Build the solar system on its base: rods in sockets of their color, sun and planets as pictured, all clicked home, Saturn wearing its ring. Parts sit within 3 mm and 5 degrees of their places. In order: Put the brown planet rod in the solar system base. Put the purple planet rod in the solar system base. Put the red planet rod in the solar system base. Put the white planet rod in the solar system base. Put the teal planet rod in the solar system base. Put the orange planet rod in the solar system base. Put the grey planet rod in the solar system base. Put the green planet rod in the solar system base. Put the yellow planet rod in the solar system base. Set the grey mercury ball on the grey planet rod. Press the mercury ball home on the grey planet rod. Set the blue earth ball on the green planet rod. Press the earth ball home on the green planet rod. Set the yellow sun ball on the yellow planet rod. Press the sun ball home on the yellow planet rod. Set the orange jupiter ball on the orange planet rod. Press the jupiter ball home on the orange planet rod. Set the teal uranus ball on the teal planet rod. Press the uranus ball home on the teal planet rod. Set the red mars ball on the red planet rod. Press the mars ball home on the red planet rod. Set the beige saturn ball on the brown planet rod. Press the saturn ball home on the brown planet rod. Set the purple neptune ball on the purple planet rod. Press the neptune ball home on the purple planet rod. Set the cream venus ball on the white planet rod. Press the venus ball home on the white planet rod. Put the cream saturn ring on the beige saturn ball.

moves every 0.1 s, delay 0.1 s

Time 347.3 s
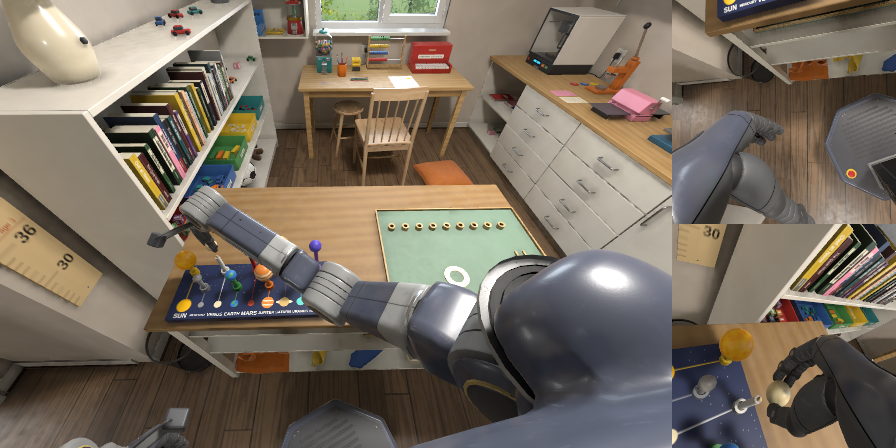C548 R416635359500600500431500572024t515526624i524564625m507564626r490542557l478541553e502605306 L437645244531585457549447431096t515512623i521394624m504394625r487393622l472396602e471622191 E474548

R500509499
R500515499
R500518499501500500500
R500517499
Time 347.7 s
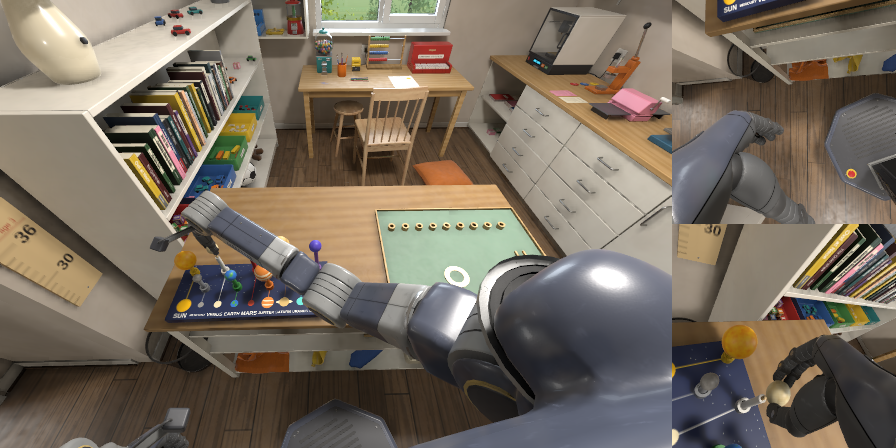C548 R416641359500600500431500572024t515526624i524565625m507564626r490542557l478541553e503606305 L437645244531585457549447431096t515512623i521394624m504394625r487393622l472396602e471622191 E474548

R501512499
R502507499
R501503499
hold
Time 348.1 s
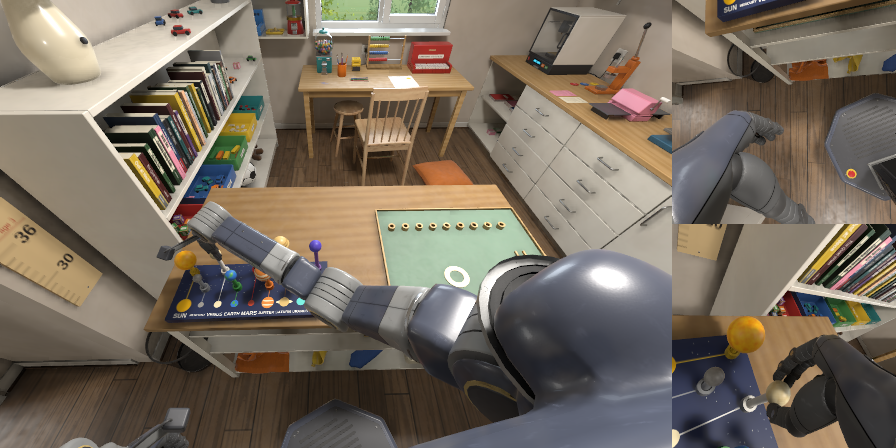C548 R416646359500600500431500572024t515526624i524564625m507564626r490542557l478541553e503607304 L437645244531585457549447431096t515512623i521394624m504394625r487393622l472396602e471622191 E474548

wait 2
Rt501505499i500498499m499498499
Rt500500501i500499500m500499500
Rt500498500i500502500m500502500
Rt500497500i500503500m501503500
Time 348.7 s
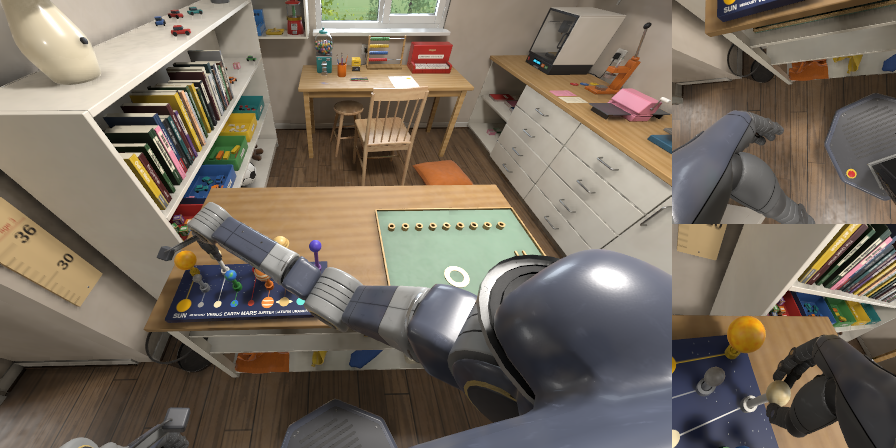C548 R416646359500600500431500572025t515524625i524565625m506564626r490542557l478541553e503607304 L437645244531585457549447431096t515512623i521394624m504394625r487393622l472396602e471622191 E474548

Ri500503500m500503500
Ri500502500m500502500
Rt500501500i500502500m500503500r500498503l501499502
Rt500502500r501497504l501498503
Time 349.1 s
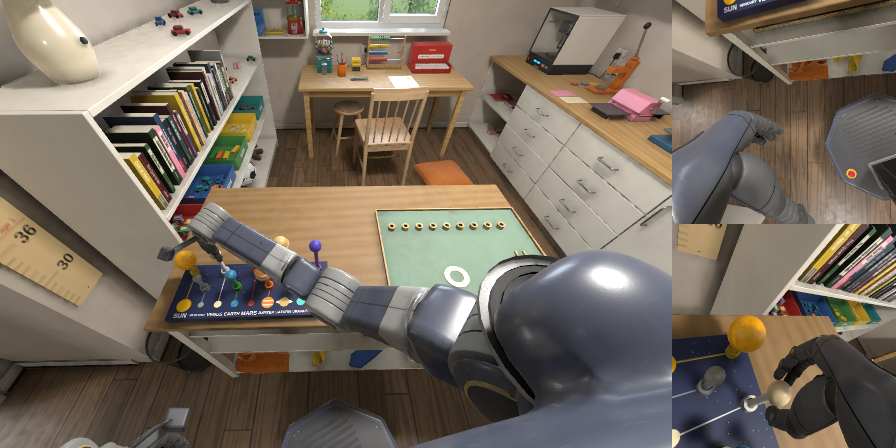C548 R416646359500600500431500572031t515522625i524568625m507568626r490542558l478540553e503607304 L437645244531585457549447431096t515512623i521394624m504394625r487393622l472396602e471622191 E474548

R502496499m500502500r500499506l501499505
R502490499
R503487500r500501503l500500503
R503487500r500500502
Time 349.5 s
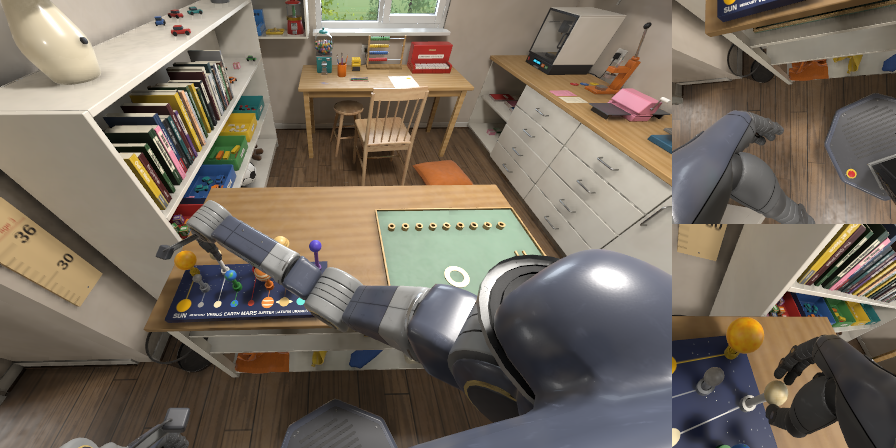C548 R416643359500600501431500572031t515524625i524569625m507570626r490541564l479539558e503607304 L437645244531585457549447431096t515512623i521394624m504394625r487393622l472396602e471622191 E474548

R503490499r500500502l500500502
hold
Rr500500501
Rt500505500i500496500m500495500
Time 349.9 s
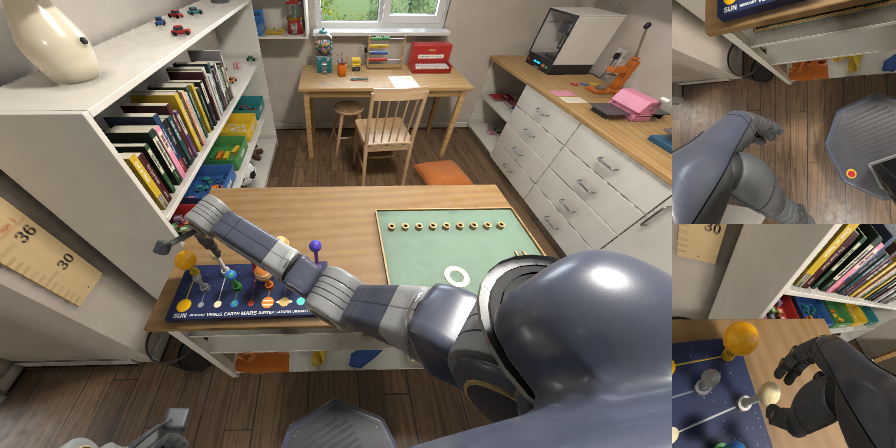C548 R417640359500600500431500572031t515524625i524569625m507570626r490541566l478539560e503607304 L437645244531585457549447431096t515512623i521394624m504394625r487393622l472396602e471622191 E474548

Rt500513500i500488500m500487500
Rt500511497i499495499m499494498r500500499l501500499
Rt500502500i499498500m499497500r500499500l501500500
Rt500502499i499498499m500498499r500499500
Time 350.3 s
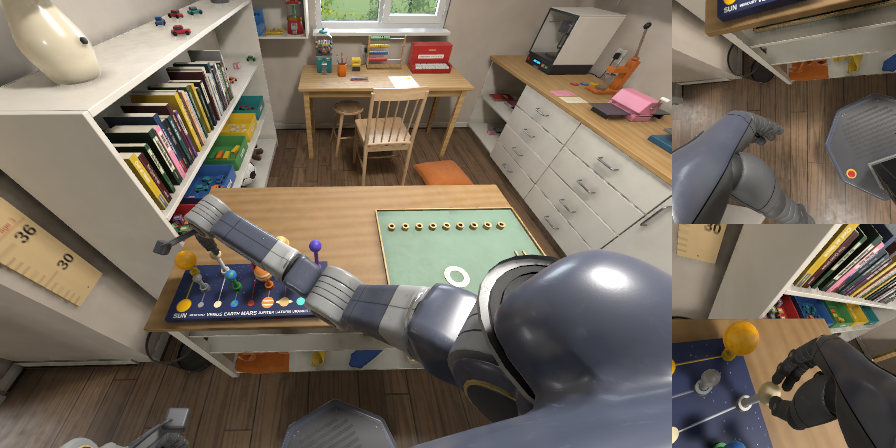C548 R417640359500600500431500572012t515535623i523562625m506561625r490540566l479539559e503606304 L437645244531585457549447431096t515512623i521394624m504394625r487393622l472396602e471622191 E474548

Rt502517495i499489498m500489497r500500499l500500499
Rt500501500i500498500m500497500r500501500l499500500
Rt499500500i500501500m500499500l500500501
Rt501511496i499494498m499494498r500500499l500500499
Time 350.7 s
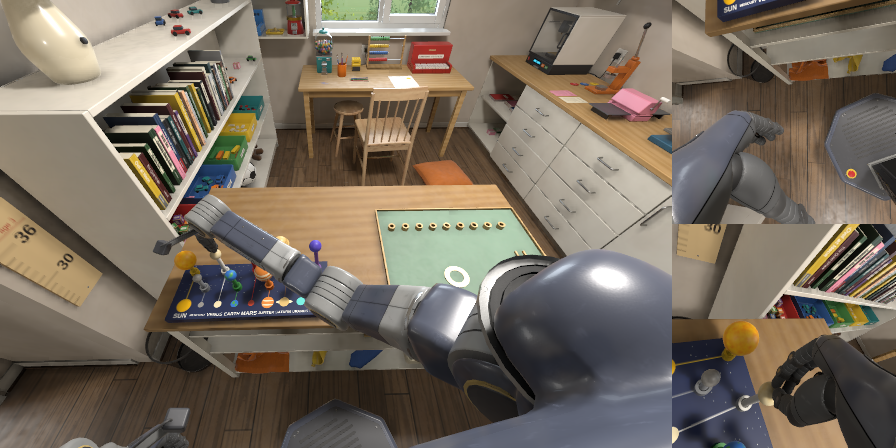C548 R417640359500600500431500572004t515539623i523558625m506556624r490540566l478539559e503606304 L437645244531585457549447431096t515512623i521394624m504394625r487393622l472396602e471622191 E474548

Rt500498502i501499501m500501501r500500501l501500500
Rt501506498i500497499m500497499r500500499l500500499
Rt499492503i501502501m501504502r500500501l500500501
hold
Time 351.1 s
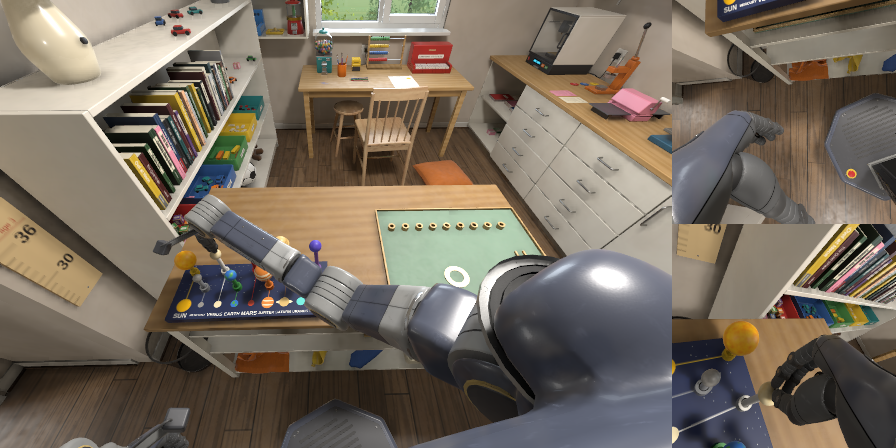C548 R417640359500600500431500572000t516543622i523555624m506554624r490540565l478539559e503606304 L437645244531585457549447431096t515512623i521394624m504394625r487393622l472396602e471622191 E474548

R501502499t499494502
R501506499
R501508499
R502510499
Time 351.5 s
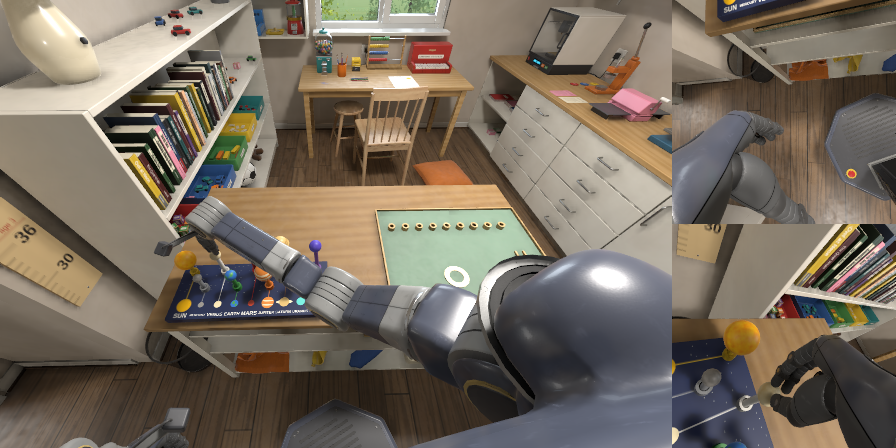C548 R416641359499600501431499572005t515537624i524557625m507557625r490540566l478539560e503607304 L437645244531585457549447431096t515512623i521394624m504394625r487393622l472396602e471622191 E474548

R503513499
R503515499
R503518499499500498500
R503520496
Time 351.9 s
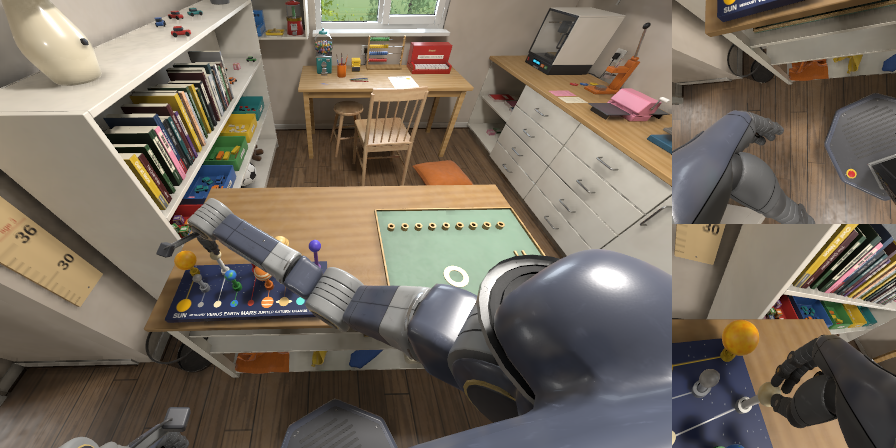C548 R416644358498600502430497572006t514537624i524557625m506557625r490540566l478539560e503608303 L437646242531585457550447431096t515512623i521394624m504394625r487393622l472396602e471624190 E474548

R503520496
R503519496t501496501i499504501m499504501
R503511497t501495501
R503502497t502493501i499506501m500506501
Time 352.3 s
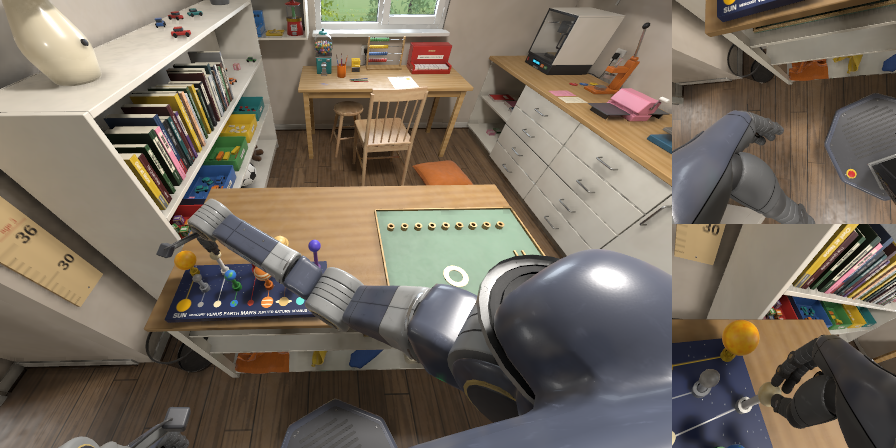C548 R415644357499600502430498572008t514536624i523559625m506559625r490540566l478539560e502609303 L437646242531585457550447431096t515512623i521394624m504394625r487393622l472396602e470624190 E474548

R502498498t502491501i500506501m500507501
R501497499t501495500i500506500
R501496499t499493499i500511499m500507499
Rt499496499i500506499
